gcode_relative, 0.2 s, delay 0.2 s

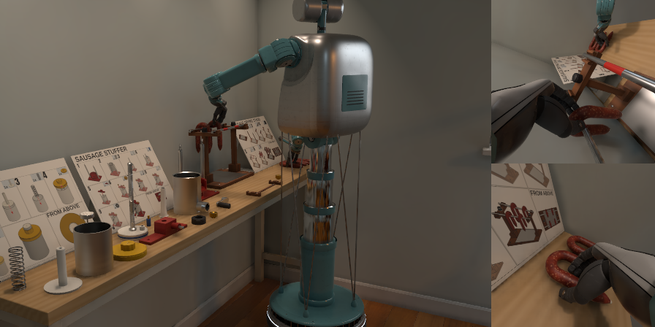R 464 -301 820, 35 13 -93, 35 -94 0, 36, tips 15 21 124, 21 72 125, 4 73 125. L 562 144 1083, 34 9 -94, -30 95 -2, 20, tips 15 -29 124, 21 -64 125, 4 -63 126. Base. Camera -1378 1735 1376, 72 -67 -20, -68 -73 0

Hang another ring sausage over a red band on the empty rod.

T1 G91 G1 X-0.3 Y-0.5 Z0.4 A0.0 B0.0 C0.0 S21.2
T1 M100 (thumb) 0.2 3.5 0.0
T1 M100 (index) 0.0 -4.7 0.0
T1 M100 (middle) 0.0 -3.7 0.0
T2 G91 G1 X0.0 Y0.0 Z0.0 A0.0 B0.0 C0.0 S24.8
T2 M100 (thumb) 0.0 1.8 0.4
T2 M100 (index) 0.1 -1.4 0.3
T2 M100 (middle) -0.1 -1.4 0.4
